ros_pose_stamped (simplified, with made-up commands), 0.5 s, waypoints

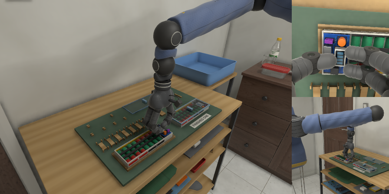R 644 -129 50, -6 7 -100, 5 100 7, 10, tips 0 -17 160, 15 15 160, -15 15 160. Base. Camera 288 308 520, 61 -61 -50, -70 -71 1
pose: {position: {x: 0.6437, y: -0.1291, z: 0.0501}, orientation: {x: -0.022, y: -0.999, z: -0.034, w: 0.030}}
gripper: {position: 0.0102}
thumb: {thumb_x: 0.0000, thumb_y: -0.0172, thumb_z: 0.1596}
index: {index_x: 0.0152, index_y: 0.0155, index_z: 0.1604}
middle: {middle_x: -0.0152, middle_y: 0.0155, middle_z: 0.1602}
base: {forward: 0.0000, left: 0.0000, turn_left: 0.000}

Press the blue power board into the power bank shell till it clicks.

pose: {position: {x: 0.6425, y: -0.1284, z: 0.0438}, orientation: {x: -0.023, y: -1.000, z: -0.010, w: 0.017}}
gripper: {position: 0.0000}
thumb: {thumb_x: 0.0000, thumb_y: -0.0064, thumb_z: 0.1529}
index: {index_x: 0.0152, index_y: 0.0075, index_z: 0.1565}
middle: {middle_x: -0.0152, middle_y: 0.0075, middle_z: 0.1563}
base: {forward: 0.0000, left: -0.0001, turn_left: 0.000}
